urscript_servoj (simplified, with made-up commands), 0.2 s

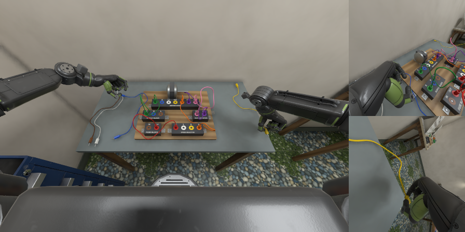R joints 82 64 -107 102 63 -106 109, 351 -445 62, -49 -4 -87, 19 -98 -7, 2, tips 18 35 107, 18 58 108, 7 46 60, -10 43 55, -22 43 50. L joints 87 63 -102 83 137 -45 -17, 518 253 154, -24 -54 -81, -91 42 -1, 12, tips 17 -28 107, 17 -66 108, 6 -44 74, -10 -40 66, -22 -39 60. Torso joints 430. Base. Head 0 56. Camera 94 0 586, 56 0 -83, 0 -100 0
right: servoj([1.4352, 1.1226, -1.8637, 1.7812, 1.1018, -1.8560, 1.9001])
right: rq_move(249)
right: set_thumb([0.018, 0.035, 0.107])
right: set_index([0.018, 0.058, 0.108])
right: set_middle([0.007, 0.046, 0.060])
right: set_ring([-0.010, 0.043, 0.055])
right: set_little([-0.022, 0.043, 0.050])
left: servoj([1.5197, 1.0993, -1.7740, 1.4558, 2.3956, -0.7816, -0.3034])
left: rq_move(223)
left: set_thumb([0.017, -0.028, 0.107])
left: set_index([0.017, -0.066, 0.108])
left: set_middle([0.006, -0.044, 0.074])
left: set_ring([-0.010, -0.040, 0.066])
left: set_little([-0.022, -0.039, 0.060])
set_torso([0.430])
set_base([0.000, 0.000, 0.0000])
set_head([0.0016, 0.9793])

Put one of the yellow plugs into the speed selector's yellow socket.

right: servoj([1.5054, 1.1950, -1.8216, 1.9076, 0.9974, -1.7896, 1.8110])
right: rq_move(255)
right: set_thumb([0.018, 0.047, 0.099])
right: set_index([0.021, 0.046, 0.100])
right: set_middle([0.007, 0.046, 0.062])
right: set_little([-0.021, 0.042, 0.051])
left: rq_move(222)
left: set_index([0.018, -0.066, 0.107])
left: set_middle([0.006, -0.044, 0.075])
left: set_ring([-0.010, -0.040, 0.065])
left: set_little([-0.021, -0.039, 0.059])
set_head([0.0024, 0.9763])
